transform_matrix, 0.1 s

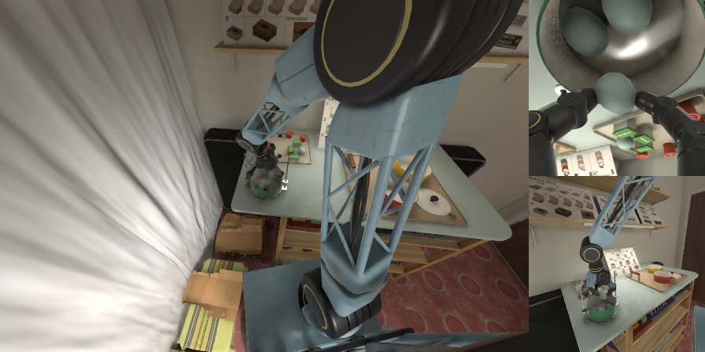R 575 53 92, 22 -33 -92, 83 56 0, 38, tips 0 -32 176, 30 118 162, 0 29 178, -30 119 160. Base. Camera 18 189 697, 66 -12 -74, -18 -98 0
matrix: -0.516 0.827 0.223 0.575 0.759 0.563 -0.327 0.053 -0.396 0.001 -0.918 0.092; gripper: 0.038; thumb: 0.000 -0.032 0.176; index: 0.030 0.118 0.162; middle: 0.000 0.029 0.178; ring: -0.030 0.119 0.160
base: 0.000 0.000 0.000

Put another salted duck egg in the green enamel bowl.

matrix: -0.517 0.827 0.223 0.575 0.760 0.563 -0.326 0.053 -0.395 0.001 -0.919 0.088; gripper: 0.023; thumb: 0.000 -0.025 0.174; index: 0.030 0.117 0.163; middle: 0.000 0.018 0.175; ring: -0.030 0.120 0.160
